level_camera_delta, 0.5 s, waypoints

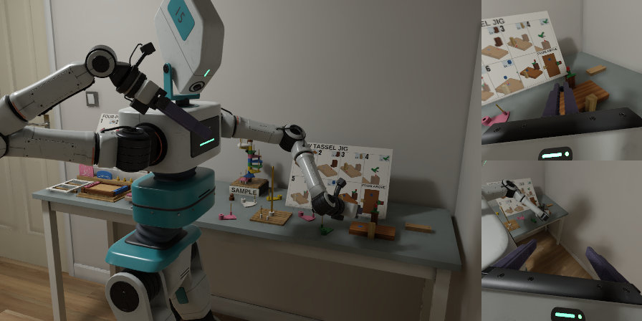R -104 166 1001, 75 60 28, 37 -3 -93, 128. L 439 547 1491, 64 33 69, 73 0 -68, 10. Base. Camera 1435, 0 24 97, 100 -1 0

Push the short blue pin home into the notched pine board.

R500500500500500500500 L513529502505490495490 B500500500
